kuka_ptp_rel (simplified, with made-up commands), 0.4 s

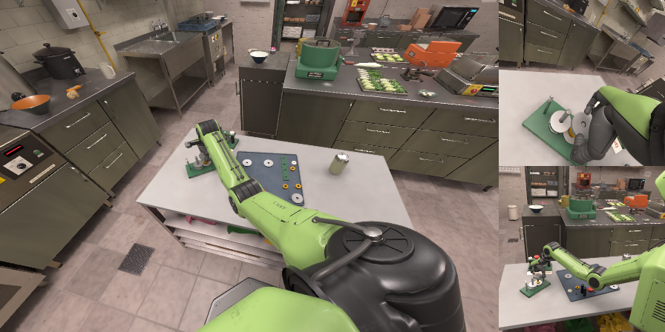R joints 47 -3 61 -75 1, 708 -113 73, -7 4 -100, 100 4 -7, 25, tips 16 20 107, 16 75 108, 6 45 63, -10 43 55. Torso joints 578. Head -28 49. Camera 119 -37 633, 58 -31 -75, -48 -88 0

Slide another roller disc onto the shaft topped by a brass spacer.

PTP_REL {A1 -0.30, A2 0.04, A3 -1.42, A4 1.72, A5 -0.03}
GRIP(9.8)
